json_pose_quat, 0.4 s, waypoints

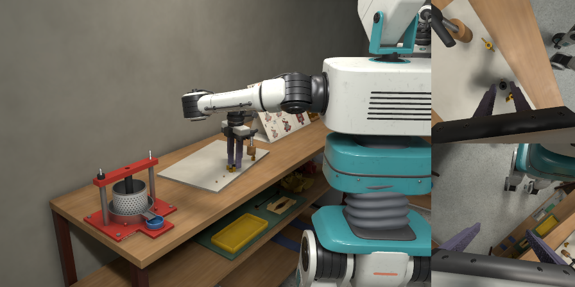R 350 -200 351, 0 0 -100, 0 100 0, 128. L 436 400 34, 1 0 -100, -79 -61 -1, 40. Base. Camera -948 401 645, 93 5 -36, 6 -100 0
{"right": {"position": [0.350, -0.200, 0.351], "rotation": [0.000, 0.001, 1.000, 0.000], "gripper": 0.128}, "left": {"position": [0.436, 0.400, 0.034], "rotation": [0.003, -0.897, 0.443, -0.001], "gripper": 0.040}, "base": [0.000, 0.000, 0.000]}

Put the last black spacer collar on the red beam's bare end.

{"left": {"position": [0.436, 0.400, 0.025], "rotation": [0.003, -0.897, 0.443, -0.002]}}
